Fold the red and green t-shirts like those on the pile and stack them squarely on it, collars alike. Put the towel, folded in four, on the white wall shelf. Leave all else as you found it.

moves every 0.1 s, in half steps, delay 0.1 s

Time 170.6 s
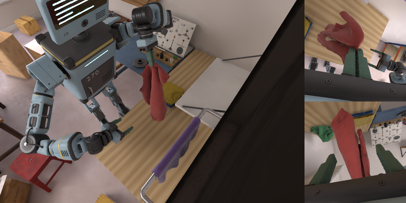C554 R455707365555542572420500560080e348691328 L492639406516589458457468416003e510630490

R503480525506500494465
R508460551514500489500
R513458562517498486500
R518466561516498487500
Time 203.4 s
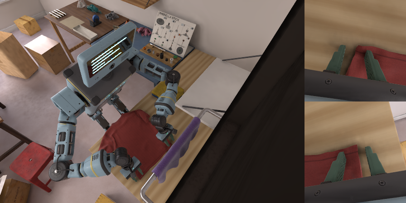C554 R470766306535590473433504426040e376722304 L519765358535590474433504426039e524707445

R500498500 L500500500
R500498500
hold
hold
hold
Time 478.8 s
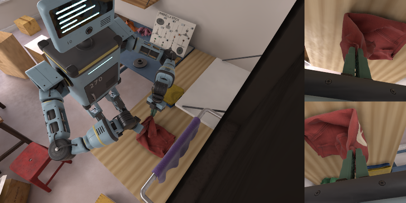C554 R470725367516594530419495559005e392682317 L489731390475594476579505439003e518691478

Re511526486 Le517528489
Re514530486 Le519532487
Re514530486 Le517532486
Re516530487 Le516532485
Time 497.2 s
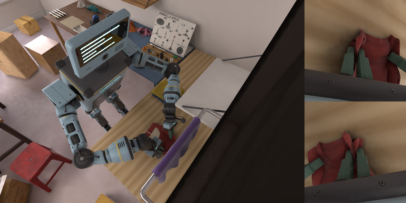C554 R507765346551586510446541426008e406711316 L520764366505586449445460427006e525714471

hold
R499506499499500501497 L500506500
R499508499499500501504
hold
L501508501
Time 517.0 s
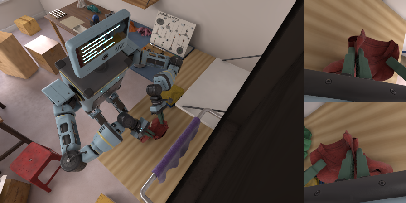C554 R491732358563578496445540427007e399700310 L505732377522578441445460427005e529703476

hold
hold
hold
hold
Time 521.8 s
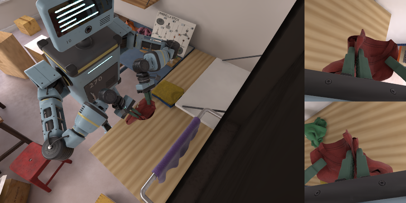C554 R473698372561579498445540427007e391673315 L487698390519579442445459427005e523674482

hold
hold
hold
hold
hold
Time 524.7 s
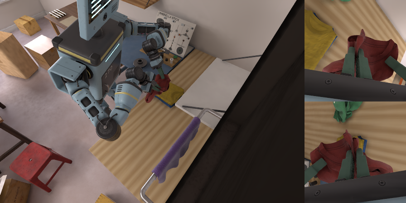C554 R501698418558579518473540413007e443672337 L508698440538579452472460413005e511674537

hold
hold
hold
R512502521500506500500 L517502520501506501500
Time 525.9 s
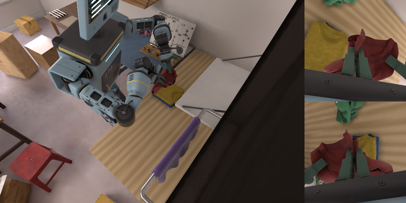C554 R511702436558581509457541420007e459674356 L522702456525581446456460420005e502673561

R518528541501510501500 L528528537503512503500
R519534540501510501500 L525536537501512501500
R518538538501510501500 L524540536501512501500
R517542540501510501500 L524544536501512501500
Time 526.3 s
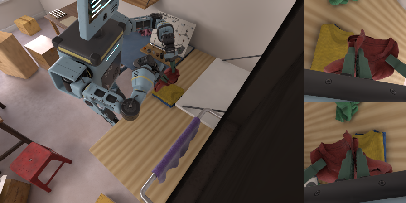C554 R515709445558581505450541424007e464677367 L528709465518581445450459424005e497673568

R512542536501508501500 L521542530501512501500
R508528520501506501500 L513528519
R503508506
hold
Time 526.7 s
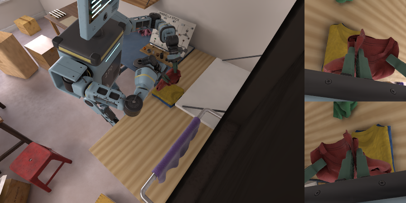C554 R518716451557582503445540427007e466681375 L532716470513582444445459427005e494674572

hold
R500500500
hold
hold
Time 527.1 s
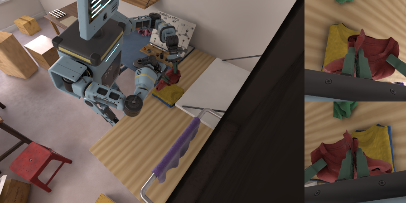C554 R518716451557582503446541427007e466681375 L532716470514582444445459427005e494674572

hold
hold
hold
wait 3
R484506513501500501500 L484506513501502501500
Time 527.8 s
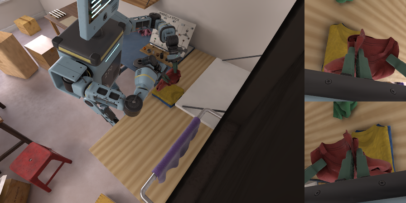C554 R518716451557582503445541427007e466681375 L532716470514582444445459427005e494674572

R470514524 L470512524
R471520522501500501500 L471520522501502501500
R483524514503500503500 L483524514503502503500
R496532504 L493532504
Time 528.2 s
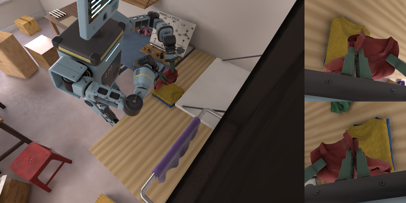C554 R513719455556583504445541427007e466683377 L527719474512583445445459427005e491674575

R503538497503498503500 L501538499503502503500
R509536492 L510536493
R516532487501498501500 L517532489501502501500
R521530485503500503500e490516490 L521530485501502501500
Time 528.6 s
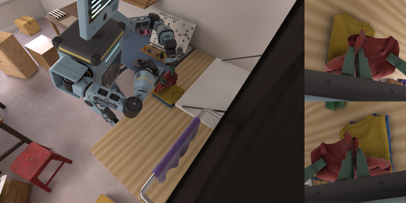C554 R514727454555584506445541427007e465686376 L528727473510584446445460427005e491677574

R524528482e490516490 L521530482
R523528480501500501500 L523528483501500501500
R520530483501498501500 L520528486503502503500e516508476
R517532486503498503500 L517532486
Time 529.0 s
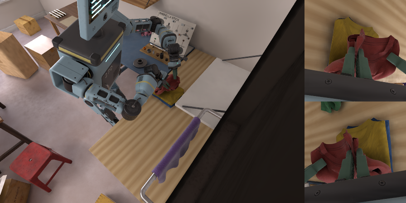C554 R519733450553584507445541427007e463689374 L533733469508585447445460427005e494680569

R517532486 L517532486501502501500
R517532486503500503500 L517532486
R517532486 L517534489501500501500
R514534489501498501500 L516536490503500503500
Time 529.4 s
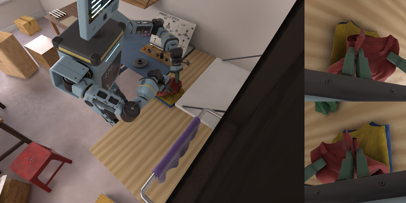C554 R523740447551585509445541427007e461691373 L536740466506585448445460427005e497683564

R513536490501498501500 L513536490
R513536490 L511534492501502501500
R511536492501500501500 L511536492
R509538494 L510538493
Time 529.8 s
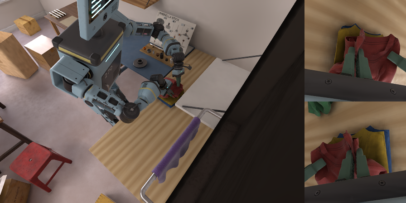C554 R525748445550586510445541427007e460694372 L539748464504586449445460427005e499687559

R506536494 L507536496
R503522497 L504522499
hold
hold
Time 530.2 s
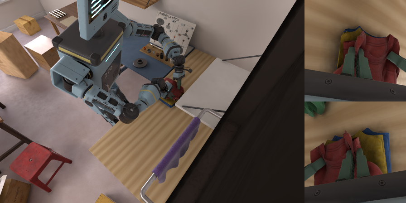C554 R527754444550586511445541427007e459696373 L541753463504586449445459427005e499690556

hold
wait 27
R499500499496500504510 L501502501504498499510
R497496497493500507513 L503498506507498496515
R496496496 L504496507
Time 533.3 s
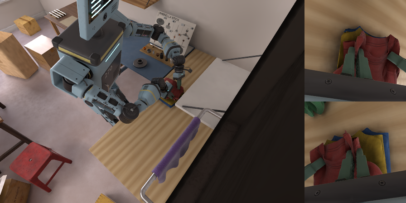C554 R526753444550586510445540427014e459696373 L541753463505586450445460426010e499690556

R496494493497500500508 L507498510501500499508
R494496491 L506496506500500500500
R496496493500500500508 L506496506500500500508
R494496494 L504496507
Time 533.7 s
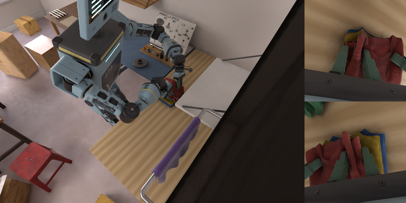C554 R526753443548587507445537425028e460695373 L542753465506587451445462426028e499689556

R494496494500500500504 L504498507500500500504
R497498494 L504498504
R496496496 L503496506
R490484496 L500484511
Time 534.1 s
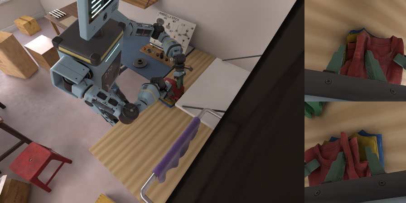C554 R525752442548587507445537425040e459695371 L543752466506587451445462426040e499688557

R483472497 L498470518
R479462498 L498460521
R477462497 L497460523
R486476497 L498476513
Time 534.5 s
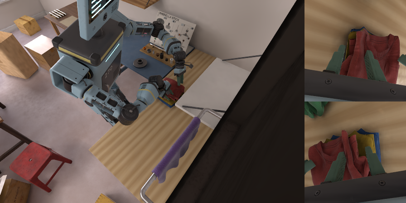C554 R521746441548587507445537425040e459693368 L543746469506587451445463426040e498685561

R496492499 L499494504
hold
R501500501 L500500500
hold
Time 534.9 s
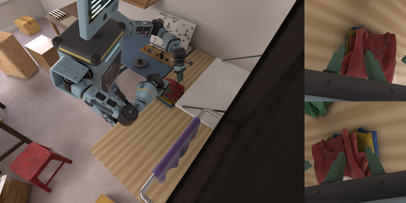C554 R520743440548587507445537425040e459691367 L542743471506587451445462426040e498684563

hold
R507500504504500499472 L497500489499500504472
R517500509509500497500 L493500479496502507500
R520502512511498497500 L492500474494502508500
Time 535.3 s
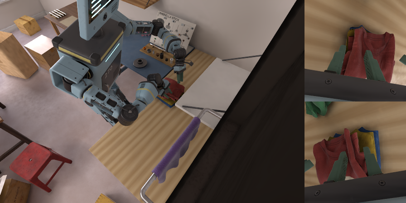C554 R521743441549587509445539426026e459692367 L542743470504587451445461426030e498684562

R520502514511498497481 L492502474494502508477
R520502514510500496500 L492502474494502508500
R521504516509500494500 L492504477493500507500
R522512517509500494500 L492512477494500506500
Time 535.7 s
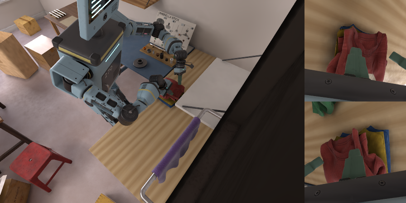C554 R525743444551585516446546429000e459693368 L540743464498585447447454429000e499686558

R522518517507500496500 L493520479493500504500
R517522512504500496500 L495524483494500503500
R510524507504498496500 L496526490497500503500
R504530501 L500528494499500501500
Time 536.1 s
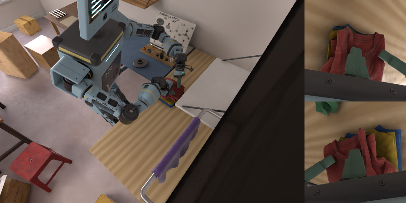C554 R529747448554582520448551431000e459695371 L539747460496582443448450431000e499689556

R503532497 L501530499
R503520500 L500520500
L500508500
hold
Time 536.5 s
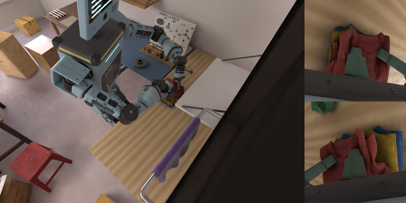C554 R530752448554581521449552432000e458698372 L539752460496582443448449431000e499692554

R499502499
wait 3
R500500500
hold
R497502494 L506502503
R494504489 L508502506499500501500
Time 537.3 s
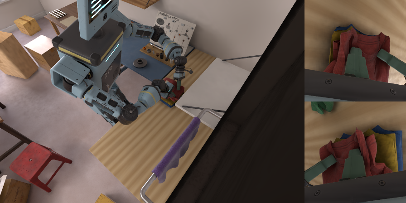C554 R530752447554581521449552432000e457698372 L539752460496582443449449431000e499692554

R492504486 L511504509
R492504486 L510504510
R492504486 L510504510
R492504483497502500500 L511506511
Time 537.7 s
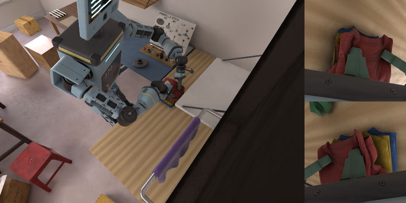C554 R528753445554581521449552432000e456698369 L541752461495581442449448432000e499692554

R492504483 L513506513
R492504483499500501500 L513506516
R490506482 L514506517
R490506482 L513506516
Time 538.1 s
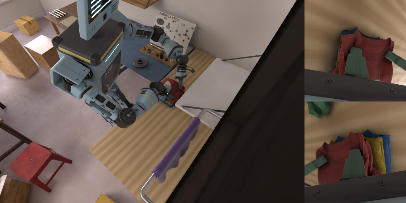C554 R527753442555581521449552432000e455698366 L542752463495581441449447432000e499692554

R489506483 L513506516
R489506480 L511508517
R489506480 L510508513
R492500486 L507506510
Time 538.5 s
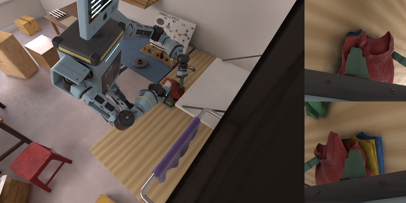C554 R524754439554581521448552432000e453699363 L545753466495581442449448432000e499692555

R492500486 L507504510
R490500487 L507504510
R490500487 L506504509
R490502487 L506502509
